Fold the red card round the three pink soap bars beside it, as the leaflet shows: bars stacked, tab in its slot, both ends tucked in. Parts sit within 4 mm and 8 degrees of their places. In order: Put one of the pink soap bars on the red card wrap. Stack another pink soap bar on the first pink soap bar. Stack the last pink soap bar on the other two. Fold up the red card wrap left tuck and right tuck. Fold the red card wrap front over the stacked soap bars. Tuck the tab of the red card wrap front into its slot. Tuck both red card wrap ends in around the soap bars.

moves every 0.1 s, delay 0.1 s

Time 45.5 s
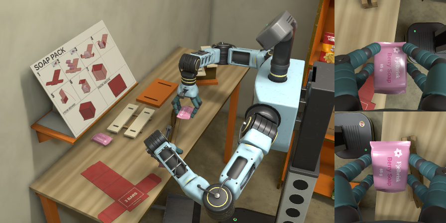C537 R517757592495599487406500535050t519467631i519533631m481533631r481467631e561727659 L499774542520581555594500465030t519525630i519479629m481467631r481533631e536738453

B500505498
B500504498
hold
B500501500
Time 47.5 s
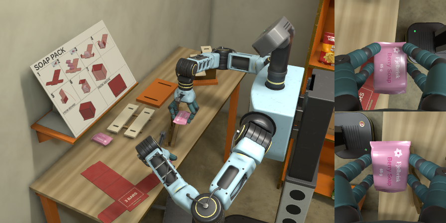C537 R513757583494599488408500539050t519467631i519533631m481533631r481467631e559727649 L493774533523581554592500461030t519525630i519479629m481467631r481533631e527738443

B501509496
B501509497
B500508497
B500507497
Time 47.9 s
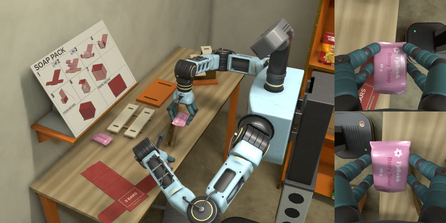C537 R512757580494599488408500540050t519467631i519533631m481533631r481467631e559727646 L491774531523581554592500460030t519525630i519479629m481467631r481533631e524738440

B500506497
B500505498
B500504498
B500503499
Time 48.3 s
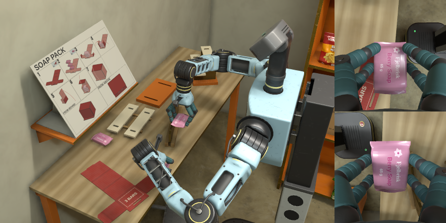C537 R512757578494599488409500540050t519467631i519533631m481533631r481467631e559727643 L490774529524581554592500460030t519525630i519479629m481467631r481533631e522738439

hold
hold
B501501499
B501503499
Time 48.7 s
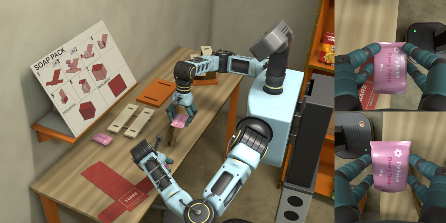C537 R511757578494599488409500541050t519467631i519533631m481533631r481467631e559727643 L490774529524581554591500460030t519525630i519479629m481467631r481533631e522738438

B500504498
B500505498
B500506497
B500508497
